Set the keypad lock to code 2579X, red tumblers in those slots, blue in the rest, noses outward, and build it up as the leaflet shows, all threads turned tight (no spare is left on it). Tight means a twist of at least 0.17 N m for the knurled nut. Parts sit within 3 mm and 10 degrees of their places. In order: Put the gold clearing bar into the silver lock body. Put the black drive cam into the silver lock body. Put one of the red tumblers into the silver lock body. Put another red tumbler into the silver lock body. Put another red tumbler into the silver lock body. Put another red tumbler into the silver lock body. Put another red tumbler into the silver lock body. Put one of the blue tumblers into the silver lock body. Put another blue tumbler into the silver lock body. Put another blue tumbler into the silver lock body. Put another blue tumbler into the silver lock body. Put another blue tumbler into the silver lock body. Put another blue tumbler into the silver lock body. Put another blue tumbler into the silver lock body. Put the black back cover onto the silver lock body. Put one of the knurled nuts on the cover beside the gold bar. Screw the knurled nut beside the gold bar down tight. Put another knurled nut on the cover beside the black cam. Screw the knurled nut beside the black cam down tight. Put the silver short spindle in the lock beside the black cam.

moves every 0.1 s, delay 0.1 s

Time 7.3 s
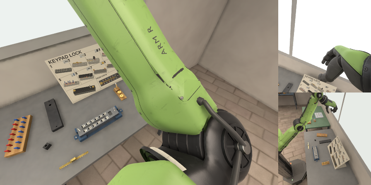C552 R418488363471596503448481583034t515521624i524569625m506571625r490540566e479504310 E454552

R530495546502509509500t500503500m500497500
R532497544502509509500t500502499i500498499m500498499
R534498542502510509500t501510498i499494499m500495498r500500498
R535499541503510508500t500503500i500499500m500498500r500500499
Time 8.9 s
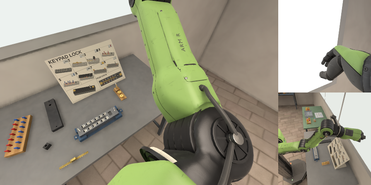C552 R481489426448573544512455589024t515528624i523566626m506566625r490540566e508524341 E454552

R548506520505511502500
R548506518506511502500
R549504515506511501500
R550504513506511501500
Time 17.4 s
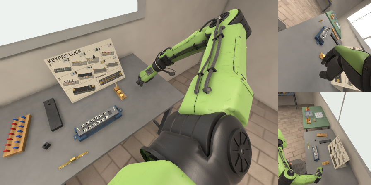C552 R510645378482593531415501448024t515528624i523566626m506566625r490540566e567546339 E454552

R523525476491499495500
R516517482493500496500
R508509491
hold
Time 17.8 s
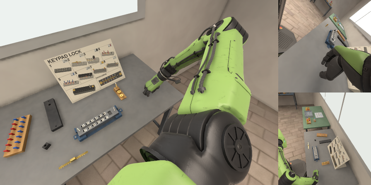C552 R520656367488598519415500447024t515528624i523566626m506566625r490540566e567550340 E454552

R500500500
hold
hold
B502500506
B505500517
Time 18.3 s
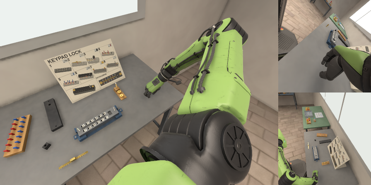C552 R521657367489598518415500447024t515528624i523566626m506566625r490540566e568550340 E454552

B509500531
R497500501 B513500544
B516501554
R497500500500499500500 B518501563
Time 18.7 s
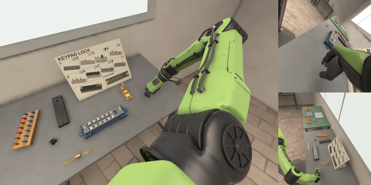C552 R520657367489598518415500447024t515528624i523566626m506566625r490540566e567550340 E454552

B520501570
B522502575
B523502578
B524502579
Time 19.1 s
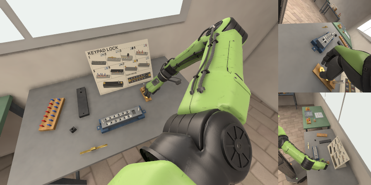C552 R520657366489598518416500446024t515528624i523566626m506566625r490540566e567550340 E454552

B523502577
B522502575
R500499499 B520502569
B519501561
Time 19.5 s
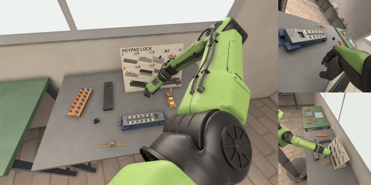C552 R520657366489598518416500446024t515528624i523566626m506566625r490540566e563550341 E454552

B516501552
B513501543
B509501532
R502500499 B505500519
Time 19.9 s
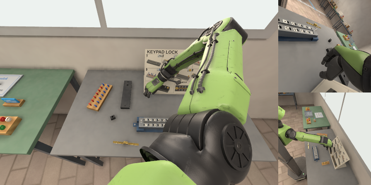C552 R520657366489598518416500446024t515528624i523566626m506566625r490540566e566550341 E454552

B501500508
B495500508
B488500517
B480500530
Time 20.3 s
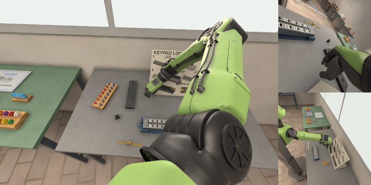C552 R521657366489598518416500446024t515528624i523566626m506566625r490540566e568550339 E454552

B472499541
R499499499 B465499551
B459498559
B454497566
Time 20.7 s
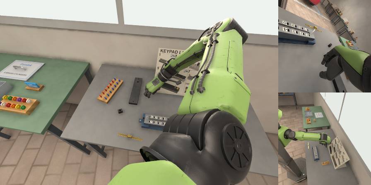C552 R521657366489598518416500446024t515528624i523566626m506566625r490540566e568550339 E454552

B449497573
B446496577
R500499499 B444496581
B442495584
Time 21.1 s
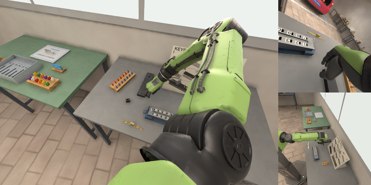C552 R521657366489598518416500446024t515528624i523566626m506566625r490540566e568550340 E454552

R499500500 B442495582
B442495581
B444496577
B447496573
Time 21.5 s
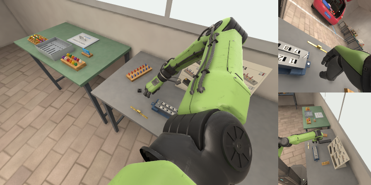C552 R520656366489598518416500446024t515528624i523566626m506566625r490540566e566550339 E454552

B451496568
R501501501 B456497561
B462497552
B469498543
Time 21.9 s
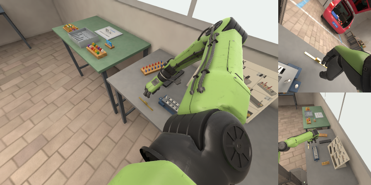C552 R520656367489598518416500446024t515528624i523566626m506566625r490540566e566550340 E454552

B476498532
B483499521
R500501501 B491499512
R501501501
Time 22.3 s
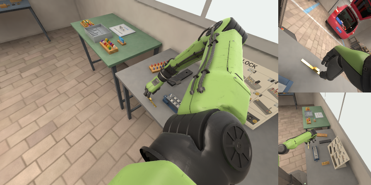C552 R520657367489598518416500446024t515528624i523566626m506566625r490540566e567550340 E454552

hold
hold
hold
hold
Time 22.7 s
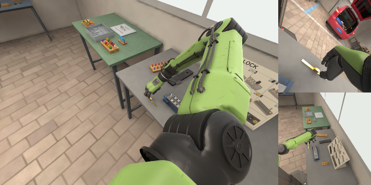C552 R521657366489598518416500446024t515528624i523566626m506566625r490540566e568550339 E454552

hold
hold
R499500499 B500500500
R498500499
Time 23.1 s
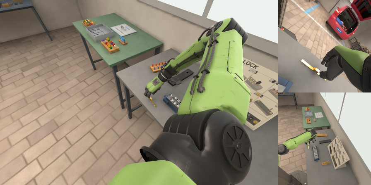C552 R521657366489598518416500446024t515528624i523566626m506566625r490540566e568550340 E454552

hold
hold
hold
R500502500
R500509500e500509500
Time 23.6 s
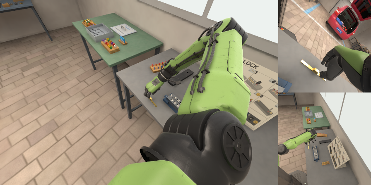C552 R520657366489598518416500446024t515528624i523566626m506566625r490540566e567550340 E454552

R500517500e500517500
R500523500e500522500
R499522500e500523500
R499517500e500517500
